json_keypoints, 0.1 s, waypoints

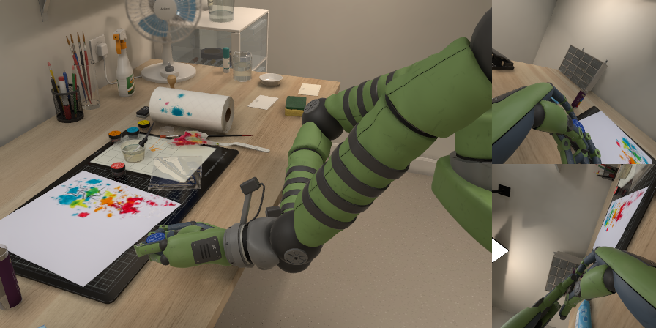R 669 -308 111, 90 34 28, 37 -93 -6, 29, tips 16 10 147, 15 74 144, 6 35 74. L 674 -318 124, 24 -85 -46, -97 -22 -9, 23, tips 17 -13 147, 15 -67 144, 7 -36 68. Camera 821 330 646, -37 -78 -50, -90 43 1
{"right": {"points": [561.2, -348.7, 77.4, 659.9, -285.0, 112.2, 678.1, -330.5, 109.1], "thumb": [16.4, 10.0, 146.5], "index": [15.0, 73.7, 144.2], "middle": [6.3, 34.7, 74.4]}, "left": {"points": [644.6, -215.3, 179.6, 652.6, -322.4, 121.8, 694.4, -312.8, 125.9], "thumb": [17.0, -13.5, 146.6], "index": [14.8, -66.7, 143.8], "middle": [6.6, -36.4, 67.7]}}

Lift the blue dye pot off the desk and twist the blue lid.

{"right": {"points": [564.7, -353.0, 69.6, 662.2, -290.5, 109.4, 679.7, -335.7, 107.8], "thumb": [16.0, 9.7, 146.3], "index": [15.2, 71.0, 143.9], "middle": [6.4, 34.6, 76.9]}, "left": {"points": [644.9, -208.9, 165.7, 660.3, -320.1, 121.3, 686.9, -315.1, 126.4], "thumb": [16.0, -19.0, 147.6], "index": [15.3, -59.6, 142.3], "middle": [6.6, -35.4, 67.7]}}
